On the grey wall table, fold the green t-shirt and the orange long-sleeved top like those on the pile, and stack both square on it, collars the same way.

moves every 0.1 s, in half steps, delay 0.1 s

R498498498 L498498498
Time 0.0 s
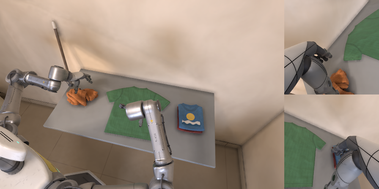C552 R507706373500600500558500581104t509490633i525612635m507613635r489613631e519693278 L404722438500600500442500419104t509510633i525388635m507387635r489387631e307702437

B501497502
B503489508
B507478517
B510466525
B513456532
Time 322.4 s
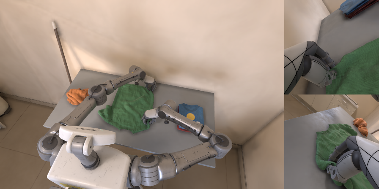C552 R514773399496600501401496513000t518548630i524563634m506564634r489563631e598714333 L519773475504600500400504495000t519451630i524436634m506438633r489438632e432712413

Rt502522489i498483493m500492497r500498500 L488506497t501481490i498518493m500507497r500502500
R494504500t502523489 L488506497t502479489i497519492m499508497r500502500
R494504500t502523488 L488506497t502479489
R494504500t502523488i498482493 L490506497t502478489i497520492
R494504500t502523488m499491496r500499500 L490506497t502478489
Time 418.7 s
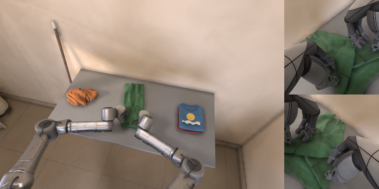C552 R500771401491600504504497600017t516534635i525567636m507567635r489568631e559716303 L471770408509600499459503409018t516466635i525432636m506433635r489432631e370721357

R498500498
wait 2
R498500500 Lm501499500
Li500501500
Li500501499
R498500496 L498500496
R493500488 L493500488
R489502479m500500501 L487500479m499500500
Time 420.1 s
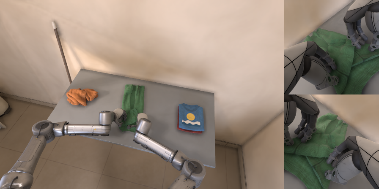C552 R497772395491600504504496600017t516535634i525568636m507567636r489568631e560718301 L468771401510600500459504409018t516466635i525433635m506432635r489432631e366723356

R488504473t500498500 L486504473
R487504475 L486502473
R485504475m500500499 L488502473
R485504475 L487504475
R486504473t500498501 L485504475t500500499i500500499
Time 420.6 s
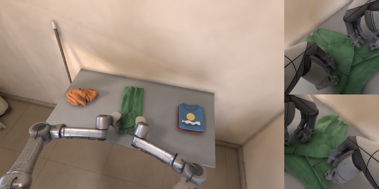C552 R494772389491600504504496600017t516535634i525568636m506567635r489568631e562719298 L465771395510600500459504409017t516466635i525433636m506433635r489432631e361725355

R488502473t499497501 L486504473
R488502473m500500501 L486504473
R487504475 L486504473t500501500
R485504475 L486504473t500499500m500501500r500503500
R488504473 L486506473t500494499i499503499m500502499r500505500
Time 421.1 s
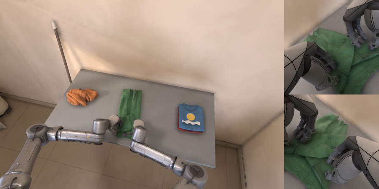C552 R491772383491600504504496600017t516535634i525568636m506567635r489568631e562721297 L461772388510600500459504409017t516465634i525432635m506433635r489432631e357727353

R488504473t499496501 L486506473t501489497i499506498m500503498
R488504473 L486506473t501490497m500503499
R486504473 L488504473t500494498i500504499
R488504473 L488504473t499499500r500501500
R488504473m500501500 L486504473t499502501i500500501
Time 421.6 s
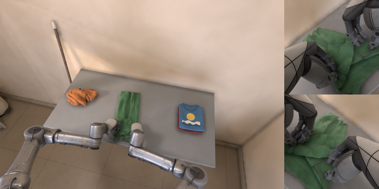C552 R488772377491600504504496600017t516534634i525568636m506567635r489568631e563723295 L458772382510600500459504409003t518455631i524437633m506435634r489437631e354729351

R488504473 L486504473t499503501m500500501r500501500
R487504475 L487506475t499504502i500499501r500501500
R491504483 L491506483t499505502r500501500
Li500499501r500501500
Lr500502500
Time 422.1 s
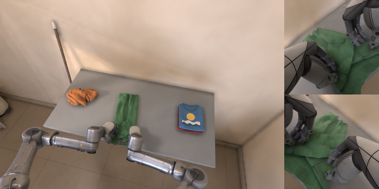C552 R485772372491600504504496600018t516534634i525568636m506568635r489568631e563724294 L456772377510600500459504409007t517459633i524436635m506435634r489438631e351731350

Lt499504501
Rm500500501
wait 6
Li501498500
hold
hold
hold
Rm500501500
hold
Rt500498500
hold
hold
hold
Lt499504501
hold
Ri500499499
hold
hold
hold
Rt500498501
hold
hold
R496504496i500501501m500500501 L494506494
R491504489 L489506487
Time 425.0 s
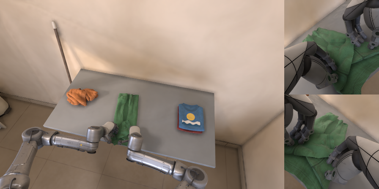C552 R485772372491600504504497600017t516534634i525567635m506568635r489568631e563724294 L455772377510600500459504409008t517460633i525436635m506435634r489440631e351731350

R485504483 L485506483
R483504481 L483506483
R483504481t499497501 L483506483
R483504483 L485506485
R483504483 L485506485
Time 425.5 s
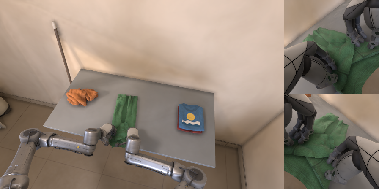C552 R482772368491600504504496600017t516534634i525567636m506567636r489568631e562726294 L452772373510600500459504409009t517461633i525436635m506435634r489440631e348731348

R483504483 L483506483
R483504483 L483506483
R483504481m500501500 L483506483
R487504485 L489506487
hold
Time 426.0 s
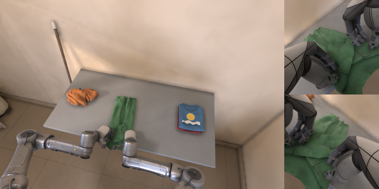C552 R478772364491600504504496600017t516534635i525568636m506567635r489568631e561728295 L448772369510600500459504409009t517461633i525436635m506435634r489440631e344732347

hold
L498506498
R498502498t500497500 L498504498
R498480498t499496500i500501500m500502500r500501500 L498482498m500500501r500499500
R500452500t499497500i500500499m500501500 L498454500t499504501i500498501m500499501r500496500
R507444520t500497500i500502500m500502500r500502500 L495446522500498500500t499506501i500495501m500495501r500490500
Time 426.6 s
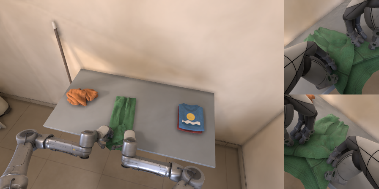C552 R478769364491600503504497600021t515531635i525568636m506568635r489568631e561727295 L448770369510600499459503409012t516463634i525435635m506435635r489440631e344732347

R515454545500498498500t500501500i500501500m500501500r500501500 L487454551t500502500i500499500m500498500r500494500
R522464561t500500499i500503500m500502500r500503500e499460522 L482464569500496502500t499504500i500497500m500496500r500493500e487456513
R522466567502496500500t500501500i500501500m500501500r500501500e499460520 L482466575t500500499i500501500m500500499r500499500e489456513
R522466565502496500500t500498500i500503500m500503500r500503500 L482466573500496500500t499503500i500496500m500497500r500496500e489464509
R522466563t500499500i500501500m500501500r500501500 L482464571t500501500i500499500m500499500r500499500e494470508
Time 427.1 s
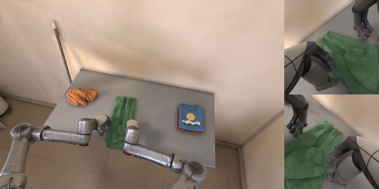C552 R482758378492600503501497600023t515531634i525570635m506570635r489571631e561717300 L444759385509600499461503408020t516467634i525432636m506431635r489431631e342721350

R524466564502498500500t500497500i500503500m500503500r500503500 L482464573502496500500t499504500i500496500m500496500r500496500e497466510
R524468566502496500500t500500499i500501500m500500499r500501500 L482466573502496500500t500501500i500499500m500499500r500499500
R522474577t500498500i500503500m500502500r500503500 L489476580t499504500i500496500m500496500r500496500
R519484589500498500500t500499500i500501500m500501500r500501500 L499486588t500501500i500499500m500499500r500499500
R518492595t500497500i500502500m500502500r500502500 L505492594t499503500i500497500m500497500r500497500
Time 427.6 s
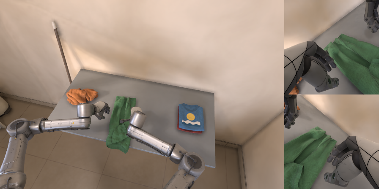C552 R489751399491600502498497600029t515528634i525574635m506573635r489574631e556709308 L441751407509600499463502407028t515471634i525427635m506427635r489426631e343712354

R518492597502498500500t500499500m500501500 L505492594t500501500i500499500m500499500r500499500
R518492595t500498500m500502500 L505492592t500502500i500498500m500498500r500498500
R518492595504498498500i500501500r500501500e441482549 L505492592e553484519
R516492595504498498500i500501500r500501500 L505492592t500502500i500498500m500498500e559482519
R517492593502498500500t500499500 L505492590m500499500r500499500e565484518
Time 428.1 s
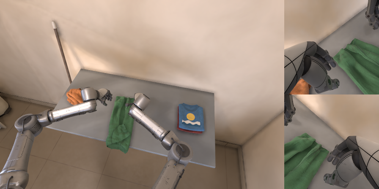C552 R493749423491600502496497600033t515526634i525575635m507575635r489576631e546706317 L442750431509600499463502407032t515473634i525425635m506425635r489424631e352709357

R512494563 L504494560
R505496524 L501498524
hold
L500496494502498500500
hold
